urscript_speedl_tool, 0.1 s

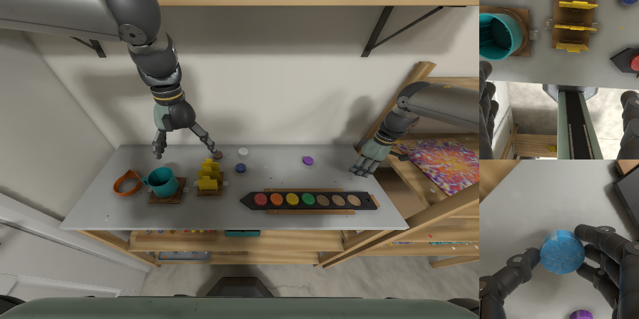R 495 512 423, 0 100 0, -56 0 -83, 43, tips 0 -28 144, 23 24 146, 0 33 147, -23 25 146. L -150 312 328, 0 100 0, 100 0 0, 126, tips 0 76 145, 23 -74 147, 0 -74 147, -23 -74 147. Base. Camera 568, 0 74 68, 100 0 0

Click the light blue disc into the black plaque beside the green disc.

speedl(in_tool([-0.103, 0.205, -0.001, 0.00, 0.01, -0.61]), a=5) # right
rq_move(198) # right
set_thumb([0.000, 0.000, 0.000]) # right
set_index([0.000, 0.000, 0.000]) # right
set_middle([0.000, 0.000, 0.000]) # right
set_ring([0.000, 0.000, 0.000]) # right
speedl(in_tool([0.000, 0.000, 0.000, 0.00, 0.00, 0.00]), a=5) # left
rq_move(0) # left
set_thumb([0.000, 0.000, 0.000]) # left
set_index([0.000, 0.000, 0.000]) # left
set_middle([0.000, 0.000, 0.000]) # left
set_ring([0.000, 0.000, 0.000]) # left
set_base([0.000, 0.000, 0.00])
